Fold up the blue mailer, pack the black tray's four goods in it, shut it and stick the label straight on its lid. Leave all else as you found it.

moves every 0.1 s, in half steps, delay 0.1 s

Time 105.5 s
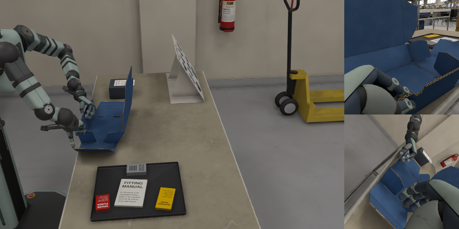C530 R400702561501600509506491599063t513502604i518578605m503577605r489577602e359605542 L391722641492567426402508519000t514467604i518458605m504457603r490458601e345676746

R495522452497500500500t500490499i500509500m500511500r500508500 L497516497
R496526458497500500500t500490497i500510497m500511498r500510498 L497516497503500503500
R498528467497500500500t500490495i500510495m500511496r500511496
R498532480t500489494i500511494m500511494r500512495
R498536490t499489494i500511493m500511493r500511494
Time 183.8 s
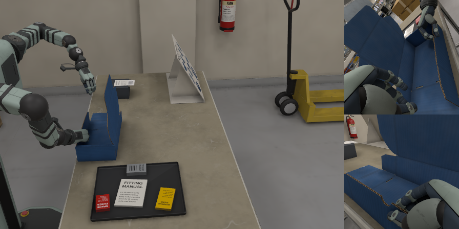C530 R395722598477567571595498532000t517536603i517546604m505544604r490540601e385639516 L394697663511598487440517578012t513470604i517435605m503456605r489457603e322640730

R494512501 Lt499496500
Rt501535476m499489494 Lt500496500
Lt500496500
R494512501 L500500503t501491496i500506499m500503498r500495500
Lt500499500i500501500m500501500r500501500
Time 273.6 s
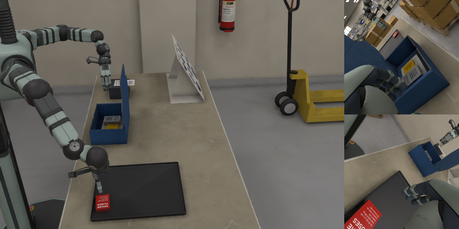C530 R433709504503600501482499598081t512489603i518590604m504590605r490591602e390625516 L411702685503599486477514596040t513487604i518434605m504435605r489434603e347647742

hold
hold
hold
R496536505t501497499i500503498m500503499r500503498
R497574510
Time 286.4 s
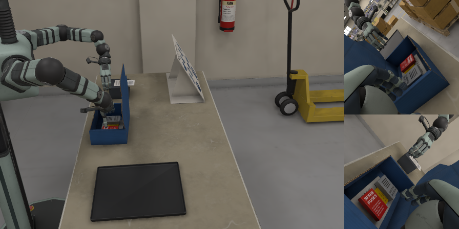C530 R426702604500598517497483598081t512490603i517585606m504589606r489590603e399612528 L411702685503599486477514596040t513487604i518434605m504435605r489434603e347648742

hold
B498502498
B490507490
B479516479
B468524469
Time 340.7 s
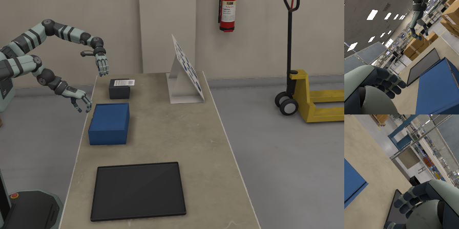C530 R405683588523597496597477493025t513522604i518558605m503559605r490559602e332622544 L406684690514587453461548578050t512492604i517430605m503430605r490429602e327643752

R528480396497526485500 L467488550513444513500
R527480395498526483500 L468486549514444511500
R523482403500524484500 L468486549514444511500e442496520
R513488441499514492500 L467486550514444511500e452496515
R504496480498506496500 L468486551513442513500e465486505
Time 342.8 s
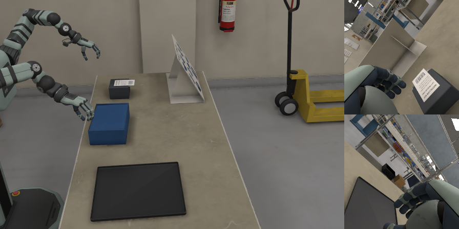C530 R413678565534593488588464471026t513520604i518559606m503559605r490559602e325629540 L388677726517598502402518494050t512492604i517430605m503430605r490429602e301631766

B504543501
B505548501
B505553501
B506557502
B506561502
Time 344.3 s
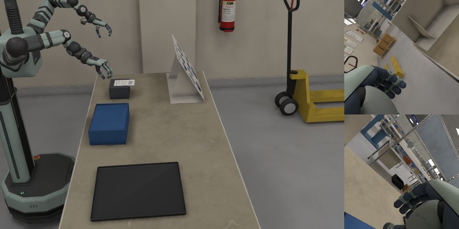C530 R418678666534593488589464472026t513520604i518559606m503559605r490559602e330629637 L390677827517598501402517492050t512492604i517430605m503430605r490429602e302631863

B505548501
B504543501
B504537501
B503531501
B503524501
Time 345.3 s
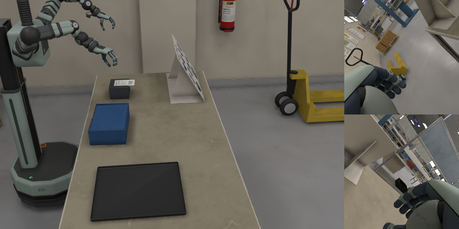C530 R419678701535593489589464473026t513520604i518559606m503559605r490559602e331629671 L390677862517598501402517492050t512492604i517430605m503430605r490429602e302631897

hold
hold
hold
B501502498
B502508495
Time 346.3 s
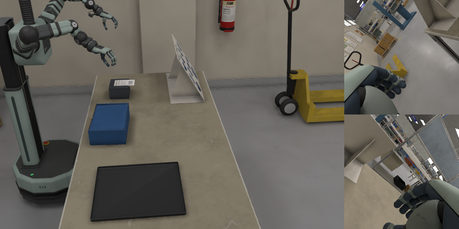C530 R417678703534593487588464469026t513520604i518559606m503559605r490559602e328629679 L395677865518598501402518496050t512492604i517430605m503430605r490429602e309632905

B513547468
B514551465
B515555462
B516559459
B517562457
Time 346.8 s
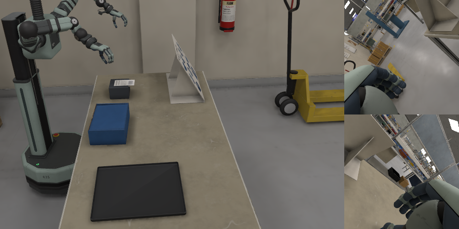C530 R413678712532593484584464459026t513520604i518559606m503559605r490559602e320629700 L409677875517598499402517507050t512492604i517430605m503430605r490429602e331631927

B517564455
B518566454
B518566454
B518566454
B518565455
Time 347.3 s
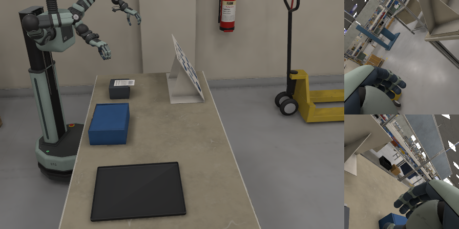C530 R407678727529593478575464444026t513520604i518559606m503559605r490559602e314629729 L434677888517598496405517525050t512492604i517430605m503430605r490429602e364631951

B518564456
B517562458
B516559460
B515555462
B513550465
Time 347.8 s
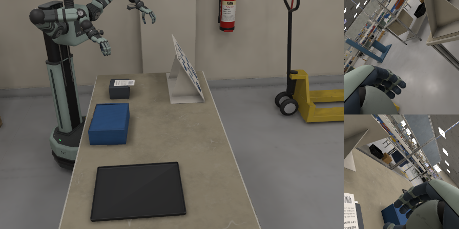C530 R405678741525593473564464433026t513520604i518559606m503559605r490559602e314629758 L459677895516598493410517541050t512492604i517430605m503430605r490429602e400631968

B511545468
B510539472
B509534477
B507527482
B505520486
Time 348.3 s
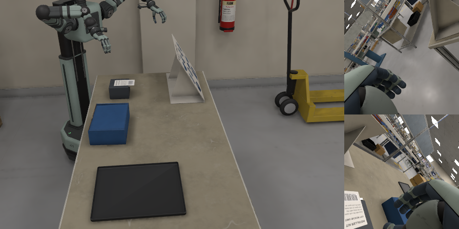C530 R404678749522593471557464426026t513520604i518559606m503559605r490559602e316629778 L475677897515598491415517550050t512492604i517430605m503430605r490429602e425631977

B503514491
B501507495
B501504496
B503508492
B506515484
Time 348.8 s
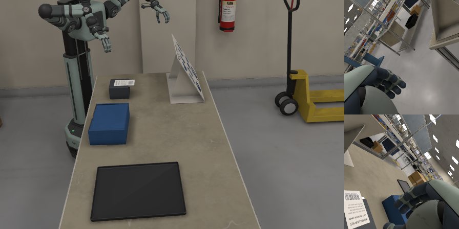C530 R404678753520593470553464424026t513520604i518559606m503559605r490559602e317629784 L481677897515598490418517554050t512492604i517430605m503430605r490429602e433631979

B510523476
B513531469
B515538462
B517543456
B520548450
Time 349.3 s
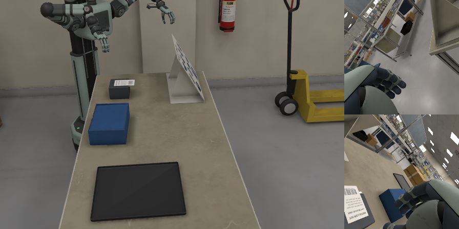C530 R402678755517593468546464419026t513520604i518559606m503559605r490559602e318629795 L492677891514598489423517562050t512492604i517430605m503430605r490429602e453632977

B522553445
B524557442
B526560439
B527561436
B528563434
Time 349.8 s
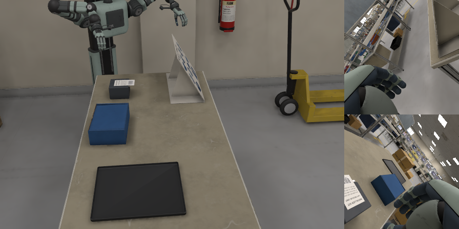C530 R396678761510593465527464411026t513520604i518559606m503559605r490559602e323629818 L514677875511598486438518577050t512492604i517430605m503430605r490429602e494631968

B528564434
B528564434
B527562436
B526560438
B525557440
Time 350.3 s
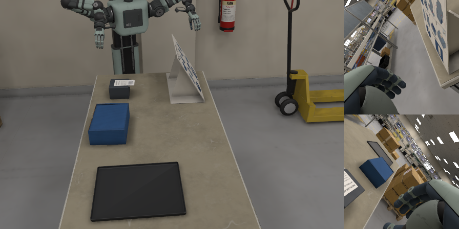C530 R393678770501593464504464407026t513520604i518559606m503559605r490559602e336629843 L535677851507598484459517590050t512492604i517430605m503430605r490429602e539631945

B523553445
B520549450
B518543455
B516538460
B513531468
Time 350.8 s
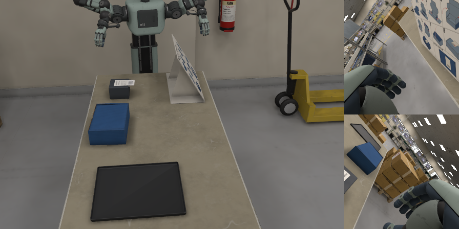C530 R391678777493593464485464408026t513520604i518559606m503559605r490559602e350629861 L547677827504598483479517596050t512492604i517430605m503430605r490429602e570631919

B509525475
B506517482
B504510490
B502505496
B503507497
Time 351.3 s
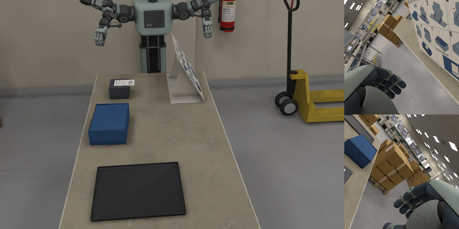C530 R391678781490593465477464410026t513520604i518559606m503559605r490559602e357629868 L551677817502598483487517598050t512492604i517430605m503430605r490429602e581631906

B506516493
B510527488
B514536484
B517544481
B520551479
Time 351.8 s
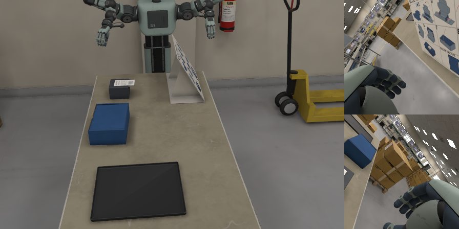C530 R396678780489593465474464411026t513520604i518559606m503559605r490559602e367629868 L557677811502598483491518598050t512492604i517430605m503430605r490429602e592632899

B522555476
B524558474
B524561473
B524562473
B524561474
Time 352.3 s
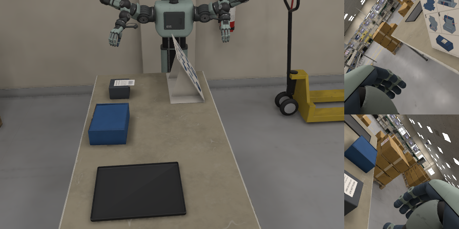C530 R415678778486593466466464413026t513520604i518559606m503559605r490559602e393629868 L578677794500598483500517598050t512492604i517430605m503430605r490429602e620631878

B524557475
B521553477
B519548479
B516540482
B512531486
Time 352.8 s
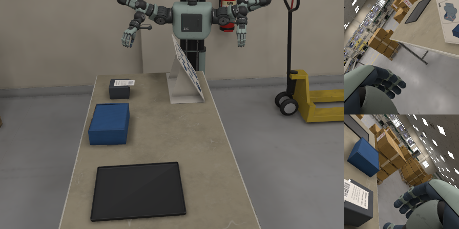C530 R434678774483593468458464417026t513520604i518559606m503559605r490559602e420629866 L598678774498598483509517598050t512492604i517430605m503430605r490429602e647631855

B508522490
B505513494
hold
hold
hold
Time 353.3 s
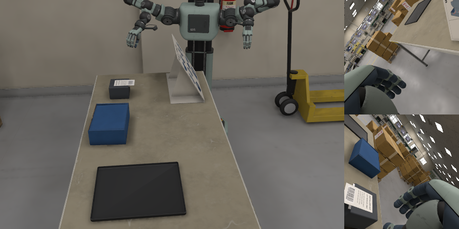C530 R440678772482593469455464418026t513520604i518559606m503559605r490559602e429629865 L603677767498598483512517598050t512492604i517430605m503430605r490429602e655631846

hold
hold
R510522475492508506500 L493504496497520503500t500498500i500502500m501501500r500501500
R517546451484514513500 L478506492493540505500t500495500i500505500m501505500r500505500
R521554440480516515500 L477508487492546506500t500494500i500506500m500505500
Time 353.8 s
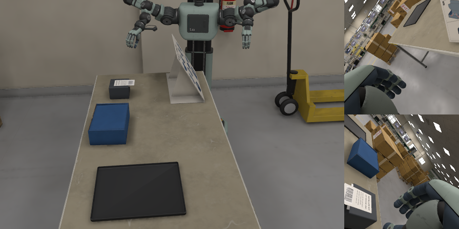C530 R439680770479592467454461421026t513520604i518559606m503559605r490559602e430629862 L601677767496598482518518597050t512492604i517430605m503430605r490429602e656633846

R521554440480516515500 L477508487492548506500t500495500i500505500m500505500r500505500
R520554444480516515500 L475508490492548506500t500496500i500505500m500505500r500505500
R520552444477516515500 L472506493494546508500t500496500i500504500m500505500r500505500
R519552443477516515500 L472506493494546508500t500496500i500504500m500505500r500505500
R520554441480516515500 L474506491491548508500t500496500i500504500m500505500r500505500
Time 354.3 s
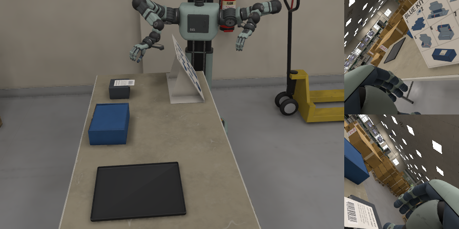C530 R444694753460581456449441438026t513520604i518559606m503559605r490559602e449633834 L594680763482596480556527578034t512485604i517438605m504438605r490437602e660642846

R520554441480516515500 L475508490491548508500t500496500i500504500m500505500r500505500
R520550447481514513500 L475508490494546508500t500496500i500504500m500505500r500505500
R513530469488508508500 L473506488494546508500t500496500i500504500m500505500r500505500
L474504491492542506500t500496500i500504500m500505500r500505500
L483500499495526503500t500496500i500504500m500505500r500505500
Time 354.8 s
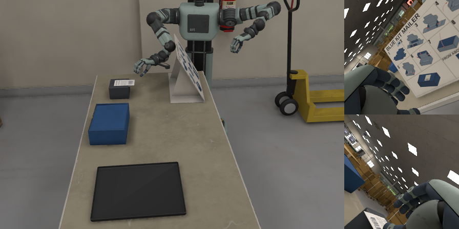C530 R448707738445567451450426455026t513520604i518559606m503559605r490559602e469652817 L587682759468593485582536544022t513479604i517444605m504445605r490444602e657642839

L492498504t500496500i500504500m500505500r500505500
Lt500496500i500504500m500505500r500505500
Lt500495500i500504500m500506500r500505500
Lt500495500i500504500m500506500r500505500
Lt500495500i500504500m500505500r500505500
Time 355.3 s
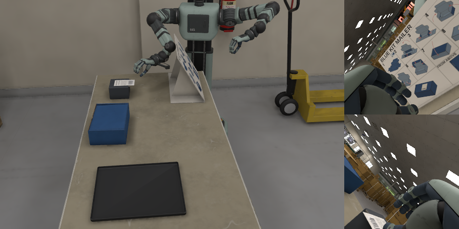C530 R448707739445567450450426455026t513520604i518559606m503559605r490559602e469652817 L585682759465593486586538533009t513473605i517450605m504453606r490452602e655642836

Lt500495500i500505500r500504500
Lt500495500i500505500
R494500508500488500500 Lt500495500i500505500
R488502511499478502500 Lt500497499i500502499m500501499
R486510514495476503500 Lt501488496i500507497m500504498
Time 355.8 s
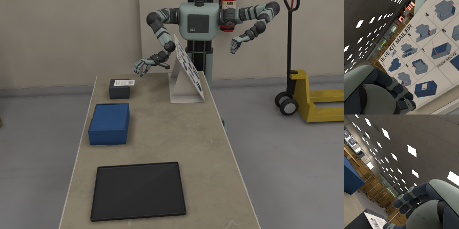C530 R448707739447567448452426453026t513520604i518559606m503559605r490559602e468650818 L585683759465593487586538534000t513466605i517456606m504458606r490457602e655642836

R487522513491478505500 Lt502480492i499512495m500506497
R491536508487484510500 Lt502486495i500507497m500503498
R496544502483490512500 Lt501496499i500501500m500499500
R494536492484496510500 Lt501499499i501500500
R487520487489498507500 Lt501498499
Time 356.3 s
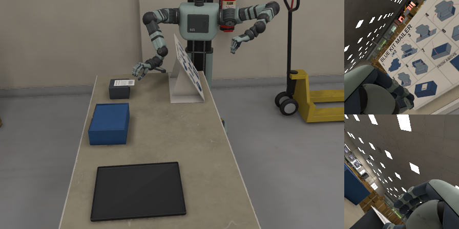C530 R446714740452557434467418454026t513520604i518559606m503559605r490559602e464653819 L585682759465593486586538534000t512464604i518458606m503459605r490458602e655642836

R486508483493500505500
R484502482 Lt501496499i500502499m500501500
R485502480497500500500
R484500482497502500500
R490500490499502502500 Lt501497499i500499500
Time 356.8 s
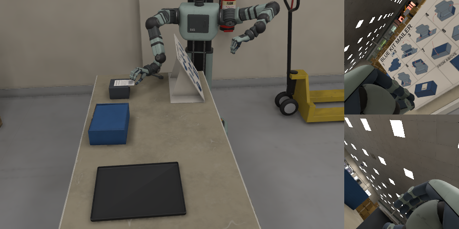C530 R442717734450551430470414459026t513520604i518559606m503559605r490559602e468659816 L585682759465593486586538534000t512465604i518459605m503459605r490458602e655642836

Li500499500
hold
hold
R497498503 Lt500497499
hold
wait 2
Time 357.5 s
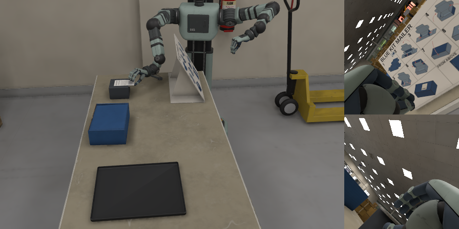C530 R440717732449550430470413460026t513520604i518559606m503559605r490559602e469660816 L585683759465593487586538534000t511466604i518459605m503459605r490458602e655642836

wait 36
Li501498500
Lt500498498
hold
Lt500497499i500499500
R497498503t500501501i500497500m500498501r500497500 Lt500496499
R491498505t500504501i500494500m500496501r500495500
R485500509t500504500i500494500m500495500r500495500
Rt500506500i500494500m500494500r500495500
